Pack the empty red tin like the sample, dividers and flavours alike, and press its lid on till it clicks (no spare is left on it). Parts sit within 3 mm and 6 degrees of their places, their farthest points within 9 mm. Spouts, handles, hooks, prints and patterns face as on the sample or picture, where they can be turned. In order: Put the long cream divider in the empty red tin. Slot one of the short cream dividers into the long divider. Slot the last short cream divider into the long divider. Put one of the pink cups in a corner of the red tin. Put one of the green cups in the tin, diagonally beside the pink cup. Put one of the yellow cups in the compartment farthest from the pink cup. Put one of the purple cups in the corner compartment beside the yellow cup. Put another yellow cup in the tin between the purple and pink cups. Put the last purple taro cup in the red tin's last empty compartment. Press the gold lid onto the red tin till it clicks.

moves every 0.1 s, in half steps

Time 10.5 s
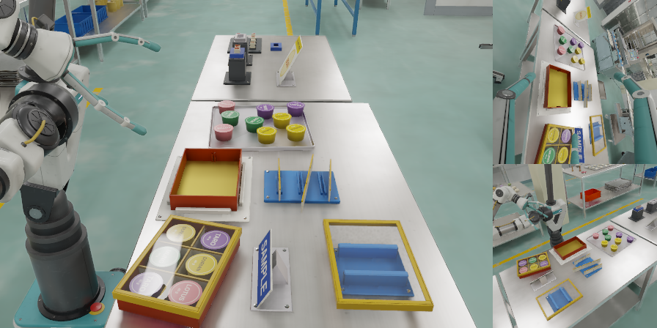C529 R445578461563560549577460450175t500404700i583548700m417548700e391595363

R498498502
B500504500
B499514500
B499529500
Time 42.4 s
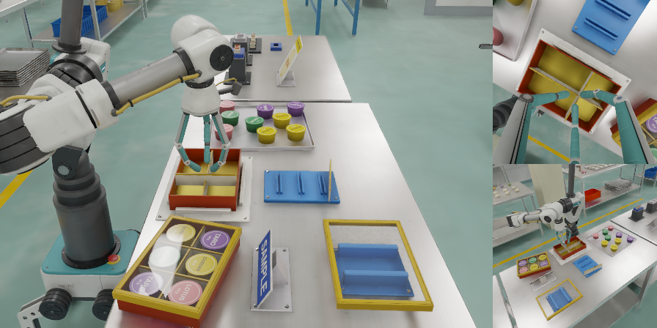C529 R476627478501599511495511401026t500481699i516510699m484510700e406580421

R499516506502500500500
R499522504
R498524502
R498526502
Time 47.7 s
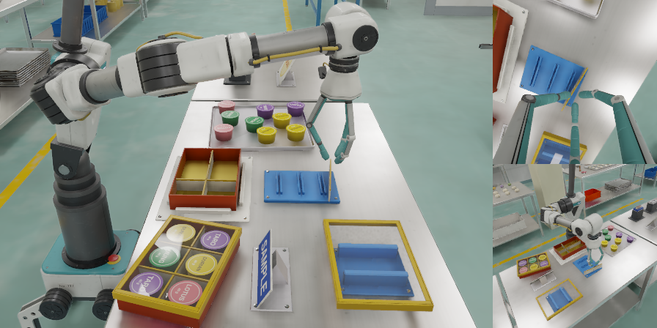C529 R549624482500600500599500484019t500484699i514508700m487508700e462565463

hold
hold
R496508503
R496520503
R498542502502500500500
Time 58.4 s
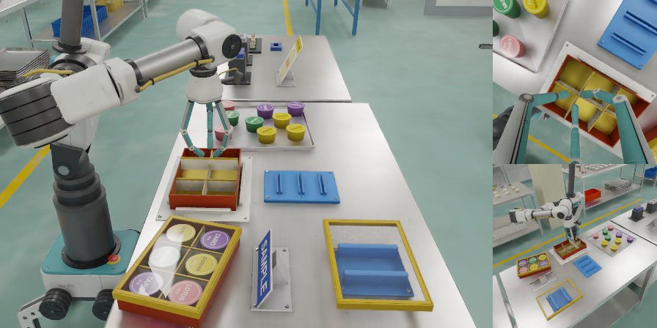C529 R477628496500599512497512401026t500481700i516510699m484510699e415571425

R498516502e501520494
R498520502
R498522502
R499524504
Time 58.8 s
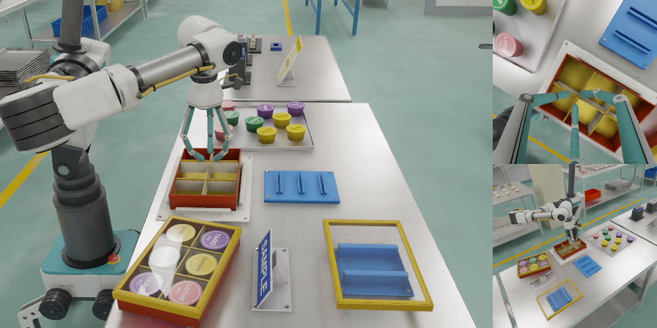C529 R477631496500599512497512401026t500481700i516509699m483510699e415573425

R496522503
R498518502i501500501
R498516502
hold
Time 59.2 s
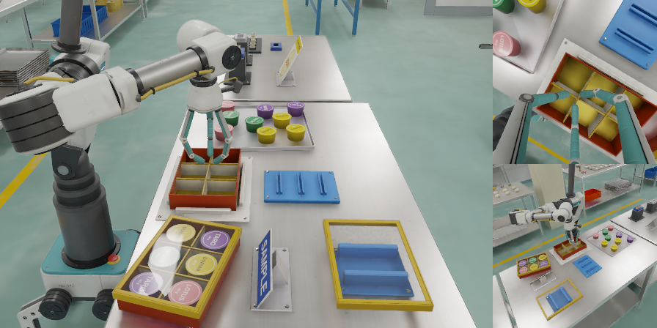C529 R477633496501599512496512401026t500481700i517509698m484509698e415573425

Ri501501502m499500502
hold
Ri501502502m499501502
hold
Ri501502503m499501503
hold
Ri501503503
hold
Ri502503502m498501502
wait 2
R498506502
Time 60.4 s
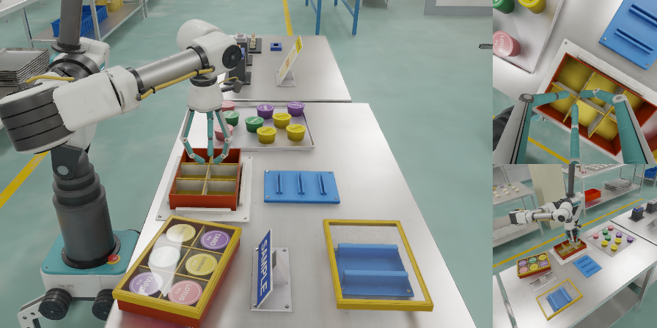C529 R477633496501599512497512401026t500481700i516509699m484509699e415573425

R498494502
R498486502
R497474505t500498500i505504502m495502502
R498456512t500492500i509505500m492504500
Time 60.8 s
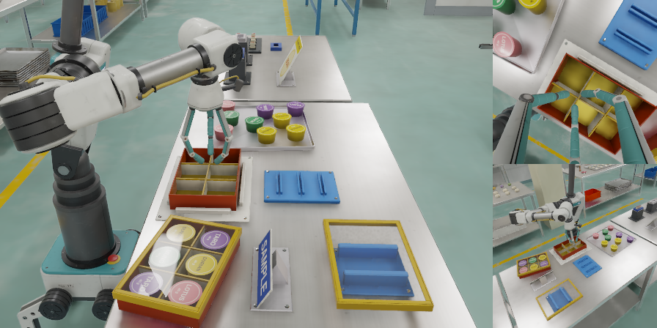C529 R477632496500599512497512401028t500480700i518511701m482510701e415572425

R499444529t500487500i511505499m490506499
R504448560496500499500t500488500i509504498m491505498
R507464590494500499500e559438549
R511480616490500500500e577430564
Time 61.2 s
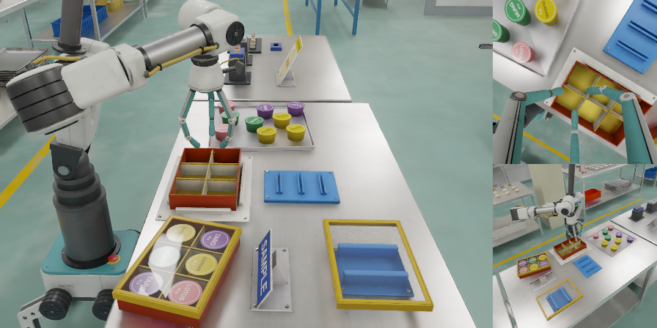C529 R477624502500599511496511401054t500467700i529517700m471516700e420564430

R513492628490500502500e588432579
R513496632490500502500e588432589
R512498632492500499500e583438598
R511500630492500499500e578444603
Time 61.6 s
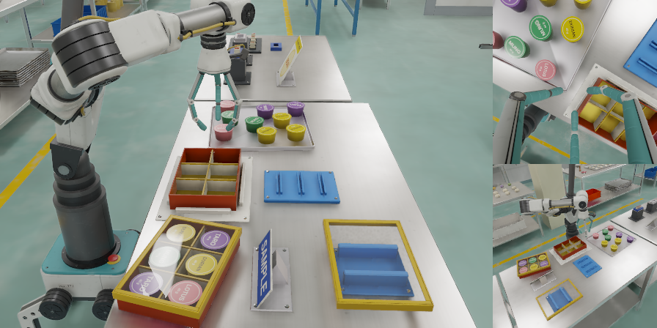C529 R480622522499600505496505400057t500466700i530517699m470517700e436551446

R510504624492500499500e571454602
R509510606e561470587
R507518582
R502520548
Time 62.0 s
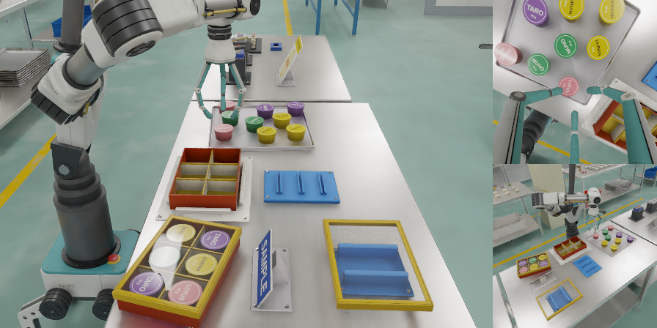C529 R482623542499600500496500400057t500466700i530517699m470517700e447544462

R500522522
hold
R498506502
hold
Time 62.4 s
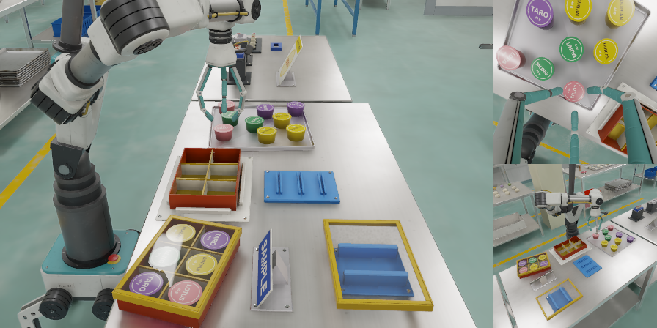C529 R483627546500600500496500400057t500466700i530517699m470517700e449544464

hold
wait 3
R498502502500498500500
R498506502500494500500
R499512504498488500500
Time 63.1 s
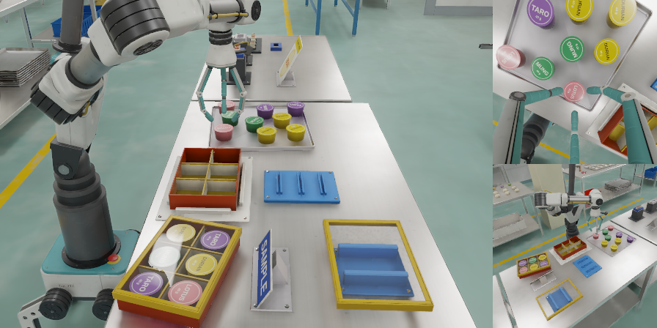C529 R483628546500600501498501400057t500466700i530517699m470517700e449544464

R499514504498482500500
R497518505498476498500
R497522505500472498500
R497522505500474498500
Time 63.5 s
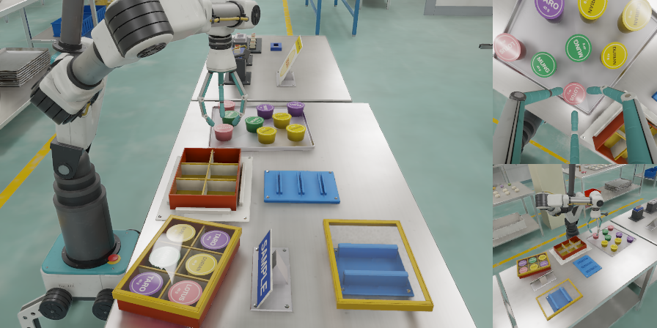C529 R483631546500600500510500401057t500466700i530517699m470517700e450546465

R499520504500478500500
R498518502
R498518502
R498512502500498500500
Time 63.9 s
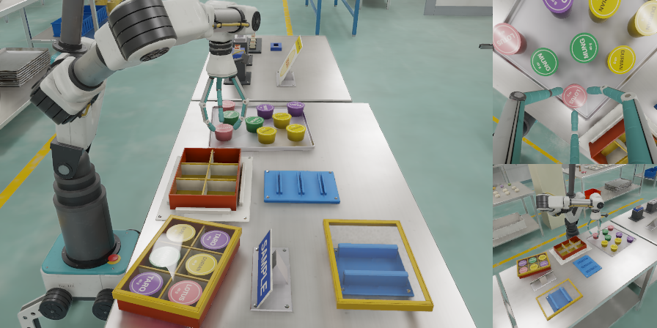C529 R483634547500600500520500402057t500466700i530517699m470517700e452547465

hold
hold
hold
Rt500503500i498499500m503499500
Rt500505500i496498500m505498500
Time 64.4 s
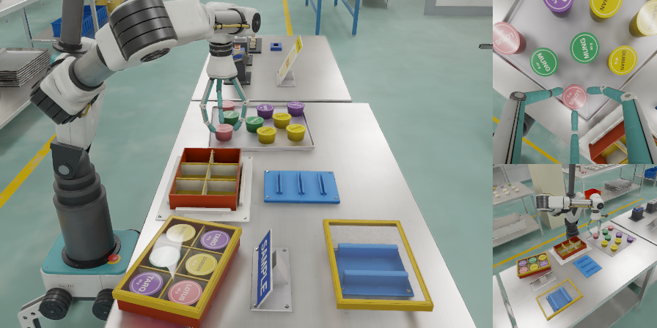C529 R483635547500600500520500402054t500467700i529517699m471516700e452548465

Rt500505500
Rt500505500i496497500m504497500
Rt500501500i496497500m500499500
Ri496497500
Ri496498500
Ri496498500
Rt500504499i496498499m504498499
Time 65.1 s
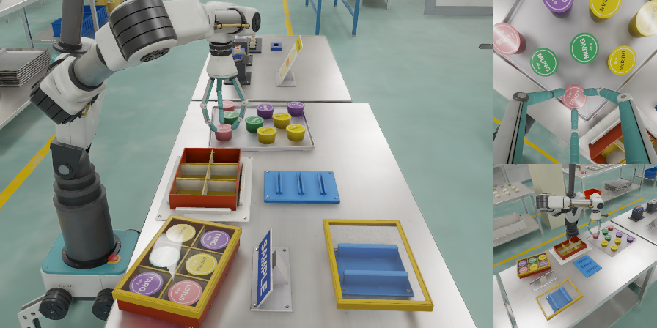C529 R483635547500600500520500402045t500471700i524514700m474515700e452547465

Rt500508498i491495498m510495498
Rt500512497i486492496m515492496
hold
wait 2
R496490501e501508494
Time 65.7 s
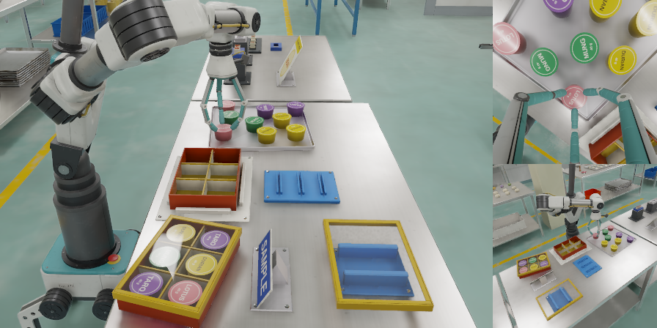C529 R483635547500600500520500402042t500474699i523513699m475514699e452547465

R496476501e499506494
R498452502500496500500
R498432498500488500500
R499422484500478500500
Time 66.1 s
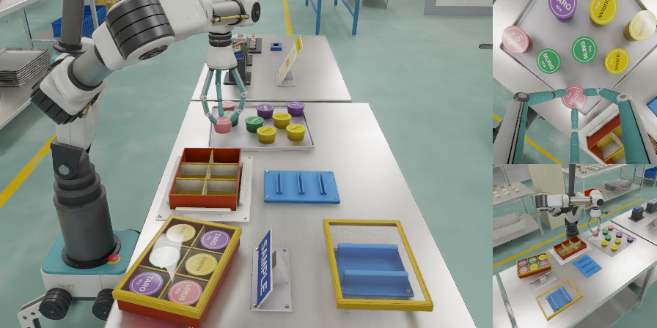C529 R483627547500600500524500403042t500474699i523513699m475514699e451547464

R500426464500468500500
R502446437500460500500
R501466419500456500500e466534431
R501484407500454500500e465546425
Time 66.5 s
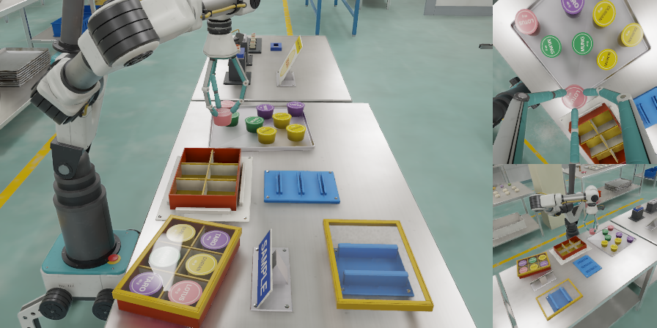C529 R483619538500600500542500409042t500474699i523513699m475514699e445547457

R502492402498452500500e463550425
R502496402498452500500
R502496402498452500500
R500496403500454500500
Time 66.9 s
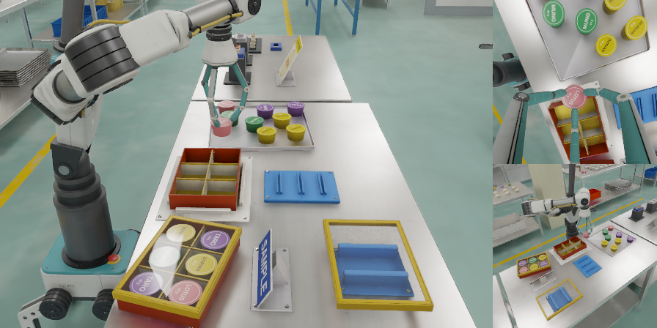C529 R484618518500600500569500427042t500474699i523513699m475514699e438555445

R500496403498454500500
R500496403498454500500e456552444
R503496404498452500500e457550450
R503496404500452500500
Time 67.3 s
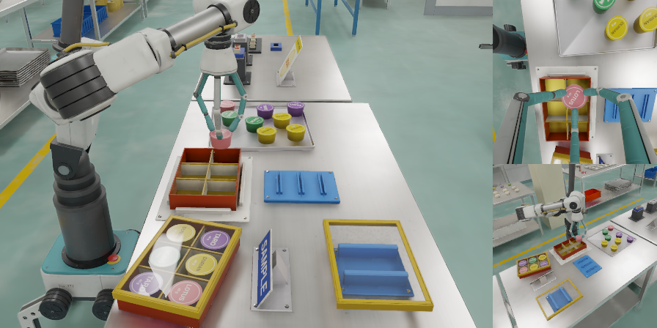C529 R484618501500600500586500449042t500474699i523513699m475514699e430563435

R502496402500452500500
R502496402498454500500
R502496402498454500500
R503496404498454500500
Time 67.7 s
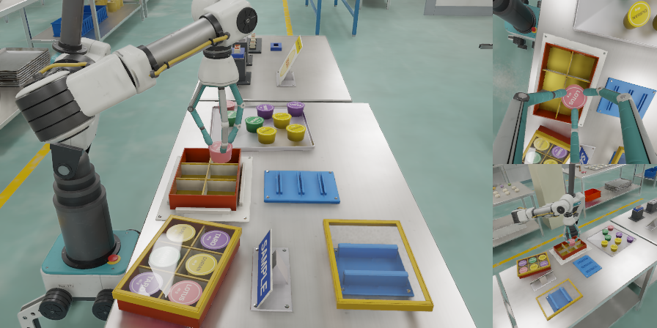C529 R485618484500600500597500474042t500474699i523513699m475514699e422569428

R501498407498456500500
R500506415498462498500
R500520427498470498500e468542477
R500540449498480500500
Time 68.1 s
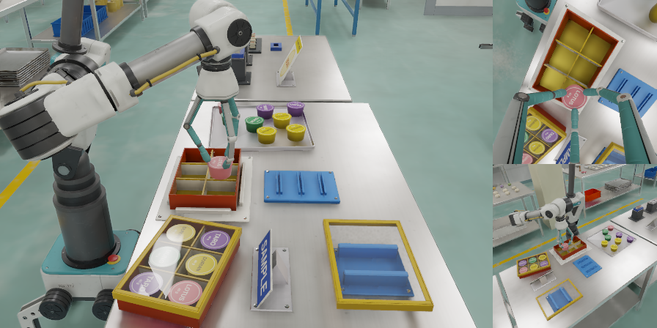C529 R485620470500600500600500495042t500474699i523513699m475514699e415575424

R499554472
R499554492
R498542500
R498528502500500498500
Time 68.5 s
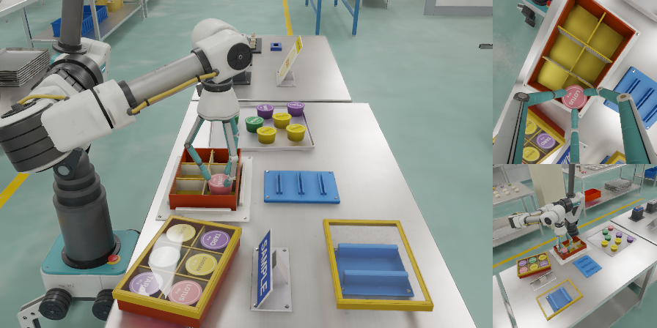C529 R485629467499600500600501498042t500474699i523513699m475514699e413580422

R498518502
R498510502
hold
hold
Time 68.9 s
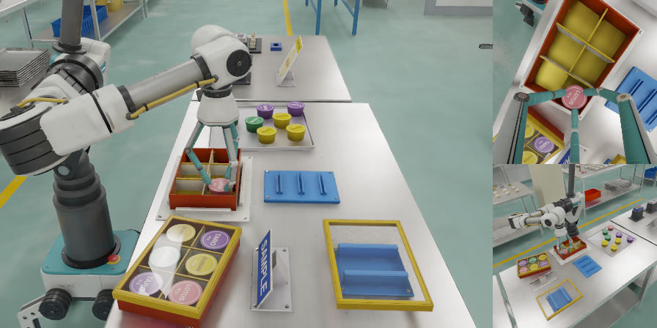C529 R485631467500600500600500498042t500474699i523513699m475514699e412581422

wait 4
R498500502
R499504504
R499508504
R499508504
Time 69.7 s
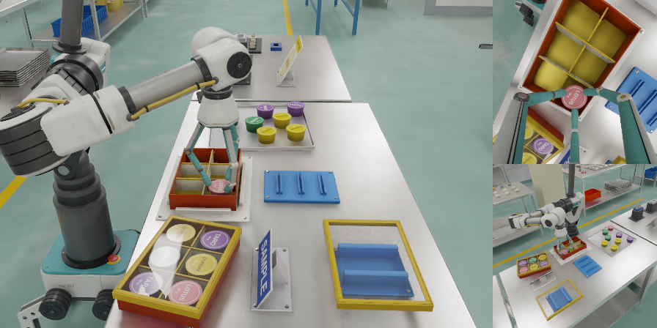C529 R485632467500600500600500498042t500474699i523513699m475514699e412581422

Rt500506498i490495497m510494497
Rt500499500i498499499m503499499
Rt500495501i503502500m498501500
Rt500495501i504503500m497502500
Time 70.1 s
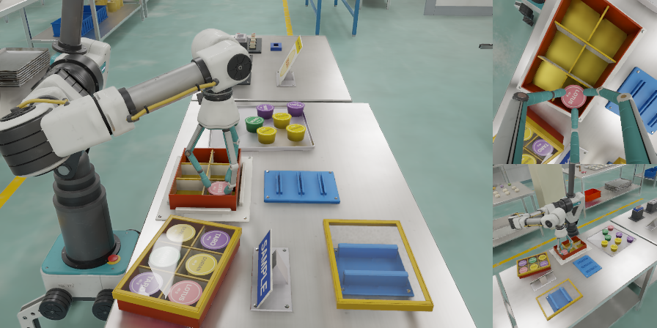C529 R485633467500600500600500498044t500471699i524514699m475514699e412581422

hold
hold
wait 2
R496488503
R496476503t500497500i503502500m498502500
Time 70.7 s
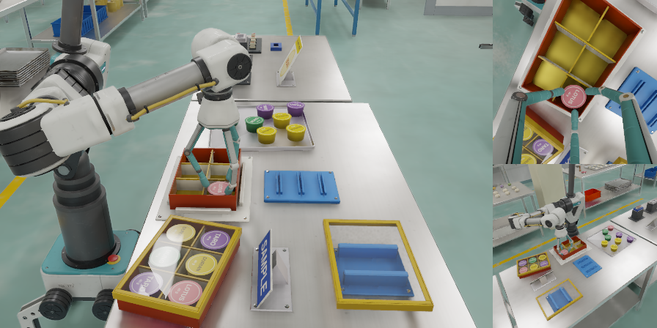C529 R485633467500600500600500498050t500469700i527516699m472516699e412581422

R496450503
R494430501
R488416498
R479416497e498486502
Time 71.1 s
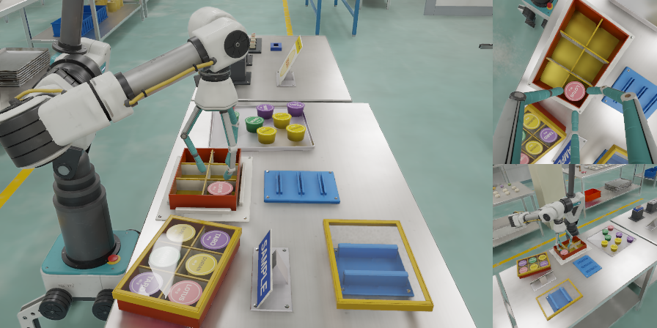C529 R485623467500600500600500498056t500466700i530517699m471517699e412578423

R477432496
R481452497
R488474500
hold
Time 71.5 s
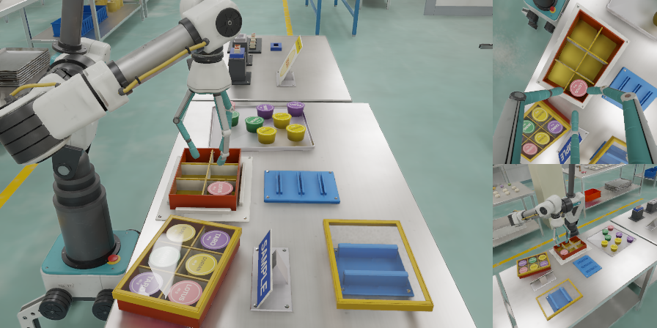C529 R481613466500600500600500498056t500466700i530517699m471517699e412576423

hold
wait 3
R498496500500502500500
R496496499
R493496495500504500500
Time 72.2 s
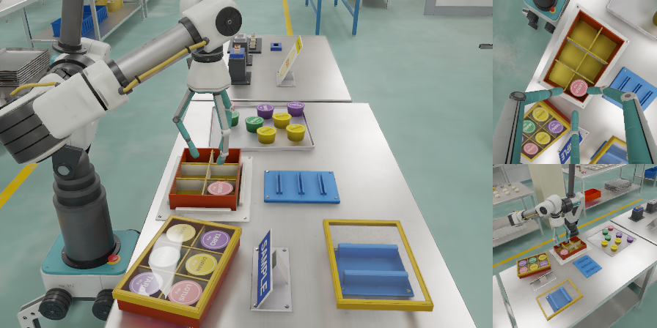C529 R481613466500600500600500498056t500466700i530517699m471517699e412576423

R491496493500504500500
R490494491500506500500
R490494491502508500500e483502495
R488494490502508498500e479498495
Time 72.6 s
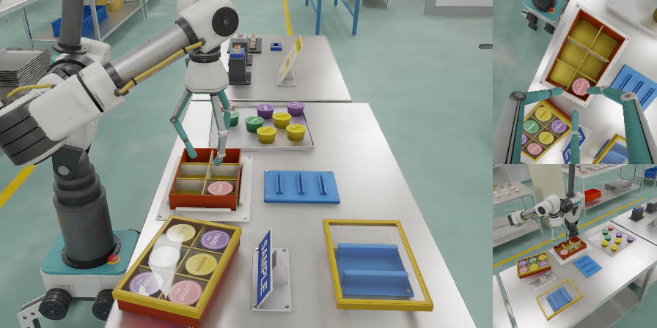C529 R480613465500600500600500494056t500466700i530517699m471517699e411576423

R486494488502510498500e477502494
R484492486502510498500e477504494
R483494485502512500500e479508493
R481494483502512500500e474510492
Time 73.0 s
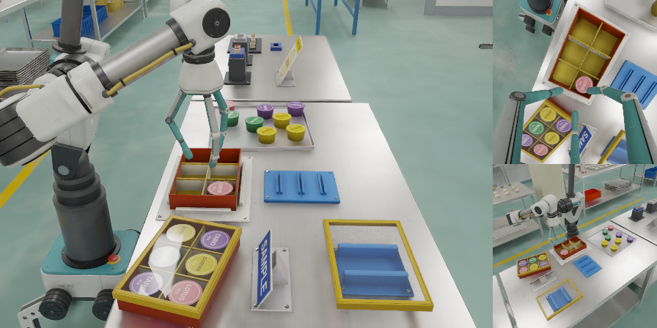C529 R478612462501600501599499488056t500466700i530517699m471517699e406576422

R479494483504514499500e474512492
R479496483504514499500e468510491
R479496483506514499500e468512491
R479498483506514499500e468516491
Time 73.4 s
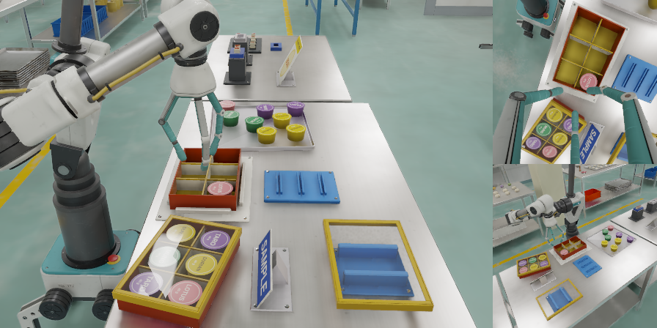C529 R475612459502600503598499481056t500466700i530517699m471517699e402577420

R479500485506516499500e470520491
R480502487508516499500e468522491
R478502489508516499500e468524491
R478504491510514498500e472526492
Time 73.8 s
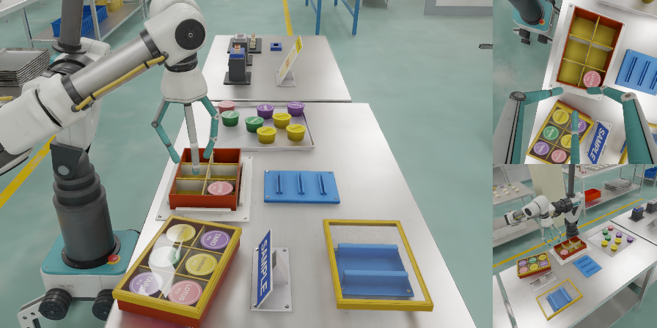C529 R472612456503600508596499471056t500466700i530517699m471517699e396580419

R481506493510514500500e476532492
R483508497512514500500e481534493
R484508499512514500500e483540493
R484510503512514500500e485540494
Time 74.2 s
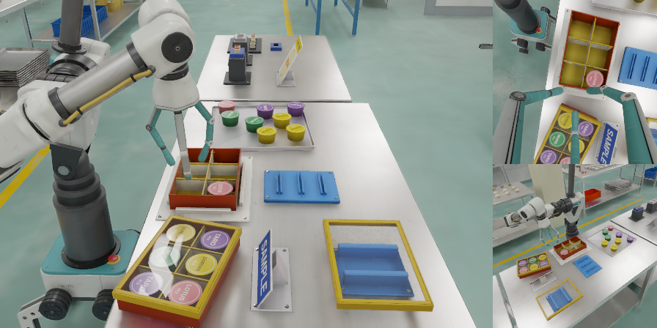C529 R469614456504599515593501463056t500466700i530517699m471517699e393585418

R487510508512512500500e489542494
R492512511514510502500e495542497
R495510517514508502500e499542496
R495512521516508501500
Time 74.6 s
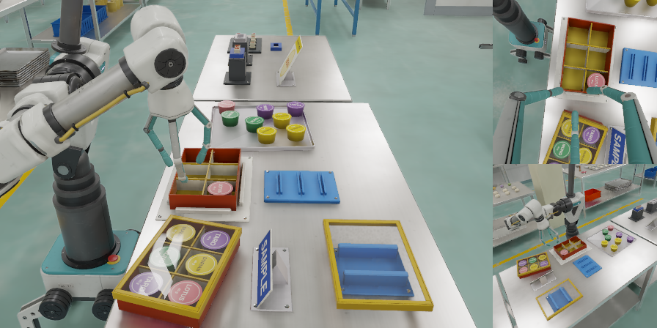C529 R467616457505597523590505458056t500466700i530517699m471517699e391592417

R498510527514506502500
R501508530514504502500
R504506536512502502500
R506504539512502502500e500502500
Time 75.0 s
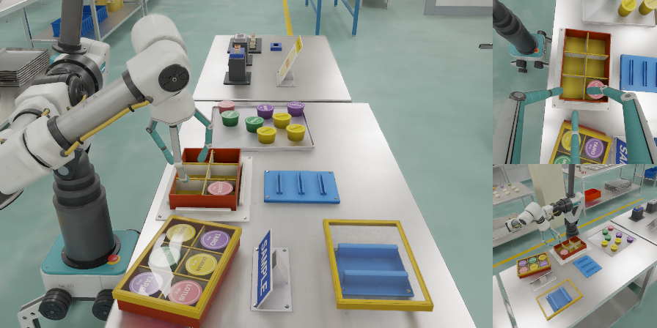C529 R468618462505595530589509456056t500466700i530517699m471517699e392596417

R509502543512500502500
R510498547512500502500
R510496549511498502500e449354521
R512492551508496501500e470388515
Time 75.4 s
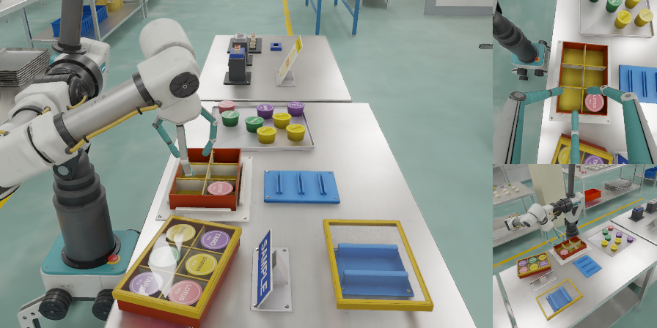C529 R470619470503593537589514457056t500466700i530517699m471517699e391590417

R510488551506496501500
R509488553506498501500e501432516
R513488555505496503500
R513482555502494502500
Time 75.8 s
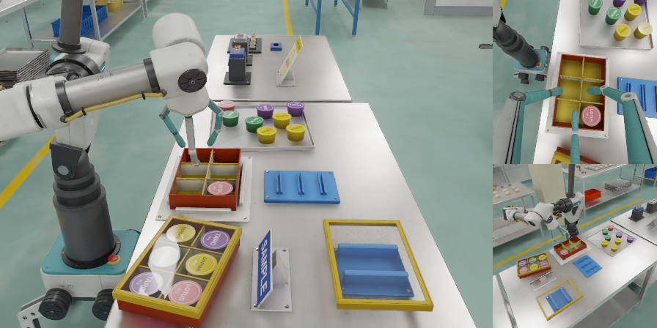C529 R472617479501592540590517460056t500466700i530517699m471517699e389572421

R509478555500494502500
R505476556498492500500
R505476554496494501500
R503476552494494501500
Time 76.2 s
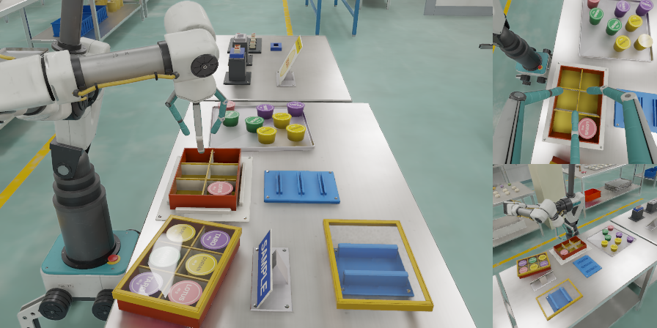C529 R473614487498592539591518463056t500466700i530517699m471517699e393561425

R500474549492496501500
R499474545490496502500
R497472543488496500500
R496474539488496500500
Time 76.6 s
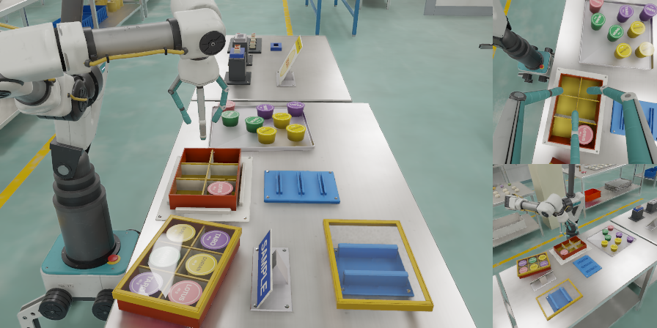C529 R474610495496594533592516465056t500466700i530517699m471517699e397551431

R496474537488498500500
R493474534488500500500
R493476530486500500500
R492476526486500498500
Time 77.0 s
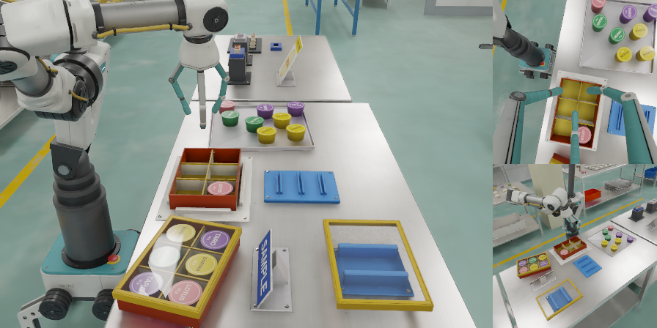C529 R473606501496596526592514464056t500466700i530517699m471517699e399542437

R491476522486502498500
R491476520486504498500
R490478516486504498500
R492480513486504498500
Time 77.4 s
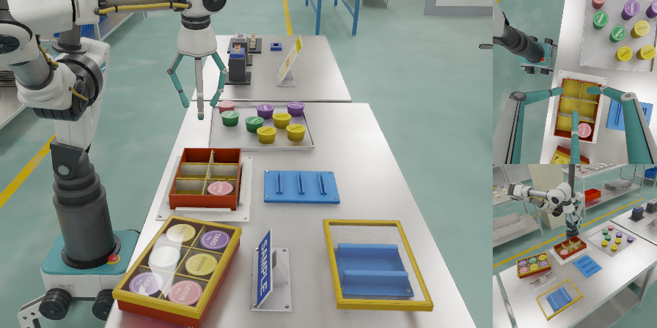C529 R472602503497598517592510462056t500466700i530517699m471517699e399535442

R492480511488504498500
R491480510488506498500
R491480508488506498500
R491482506488506498500
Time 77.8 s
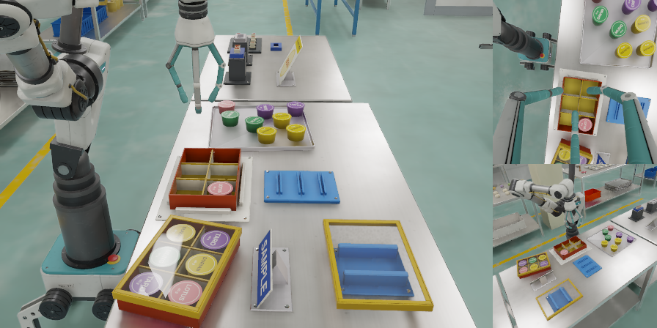C529 R471600504498599510591506458056t500466700i530517699m471517699e398531447

R493484505490506500500
R492486503492506499500
R492488503492504499500
R492488501491504497500
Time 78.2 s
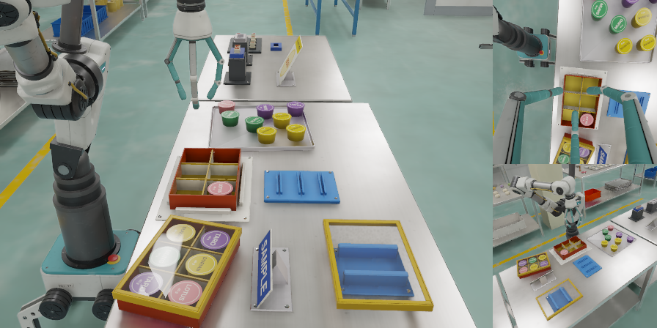C529 R470598504499600504589503455056t500466700i530517699m471517699e397527450

R494490501493504497500
R494490501496504499500
R496494501496502499500
R496494501
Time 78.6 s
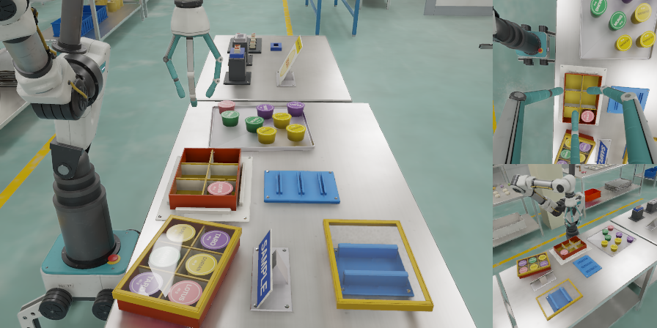C529 R469596504500600501589501453056t500466700i530517699m471517699e396526452

hold
hold
R498498502500502500500
hold
